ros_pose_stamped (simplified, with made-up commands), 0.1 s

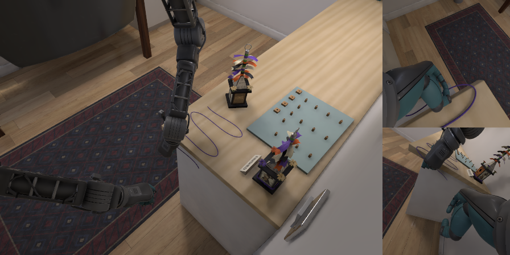R 257 -68 785, 1 -1 -100, 27 96 0, 9, tips 18 30 106, 18 64 108, 7 44 74, -10 40 66. L 139 173 773, -25 62 -74, 9 78 63, 0, tips 18 -38 106, 19 -49 108, 7 -45 63, -10 -43 56. Base. Camera 601 -175 1612, -44 44 -79, 69 72 1
right_pose: {position: {x: 0.2574, y: -0.0684, z: 0.7847}, orientation: {x: 0.138, y: 0.990, z: -0.003, w: 0.005}}
right_gripper: {position: 0.0088}
right_thumb: {thumb_x: 0.0176, thumb_y: 0.0299, thumb_z: 0.1065}
right_index: {index_x: 0.0176, index_y: 0.0637, index_z: 0.1078}
right_middle: {middle_x: 0.0066, middle_y: 0.0435, middle_z: 0.0737}
right_ring: {ring_x: -0.0098, ring_y: 0.0399, ring_z: 0.0657}
left_pose: {position: {x: 0.1387, y: 0.1730, z: 0.7731}, orientation: {x: 0.002, y: -0.933, z: -0.335, w: 0.134}}
left_gripper: {position: 0.0000}
left_thumb: {thumb_x: 0.0179, thumb_y: -0.0377, thumb_z: 0.1063}
left_index: {index_x: 0.0194, index_y: -0.0495, index_z: 0.1076}
left_middle: {middle_x: 0.0066, middle_y: -0.0446, middle_z: 0.0630}
left_ring: {ring_x: -0.0099, ring_y: -0.0429, ring_z: 0.0563}
base: {forward: 0.0000, left: 0.0000, turn_left: 0.000}

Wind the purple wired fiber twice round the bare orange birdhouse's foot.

right_pose: {position: {x: 0.2573, y: -0.0682, z: 0.7845}, orientation: {x: 0.138, y: 0.990, z: -0.003, w: 0.005}}
right_gripper: {position: 0.0089}
right_thumb: {thumb_x: 0.0177, thumb_y: 0.0304, thumb_z: 0.1065}
right_index: {index_x: 0.0180, index_y: 0.0636, index_z: 0.1080}
right_middle: {middle_x: 0.0065, middle_y: 0.0436, middle_z: 0.0739}
right_ring: {ring_x: -0.0098, ring_y: 0.0403, ring_z: 0.0649}
left_pose: {position: {x: 0.1388, y: 0.1739, z: 0.7722}, orientation: {x: 0.002, y: -0.933, z: -0.334, w: 0.135}}
left_thumb: {thumb_x: 0.0190, thumb_y: -0.0477, thumb_z: 0.1014}
left_index: {index_x: 0.0214, index_y: -0.0415, index_z: 0.1016}
left_middle: {middle_x: 0.0066, middle_y: -0.0446, middle_z: 0.0626}
left_ring: {ring_x: -0.0098, ring_y: -0.0425, ring_z: 0.0565}
base: {forward: 0.0000, left: -0.0001, turn_left: 0.000}
